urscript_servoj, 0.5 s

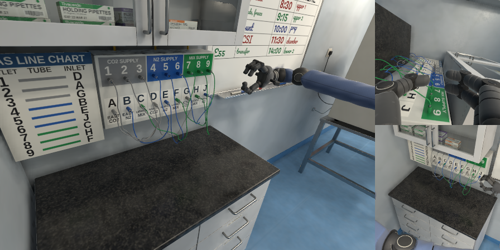R joints 76 78 -71 85 -13 70 74, 802 -511 430, 24 97 1, -12 2 99, 31, tips 0 -27 159, 15 26 160, -15 26 160. Torso joints 685. Base. Camera 367 320 644, 60 -64 -47, -70 -71 7
servoj([1.3180, 1.3664, -1.2327, 1.4819, -0.2295, 1.2145, 1.2919])
rq_move(204)
set_thumb([0.000, -0.027, 0.159])
set_index([0.015, 0.026, 0.160])
set_middle([-0.015, 0.026, 0.160])
set_torso([0.685])
set_base([0.000, 0.000, 0.0000])

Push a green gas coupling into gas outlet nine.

halt
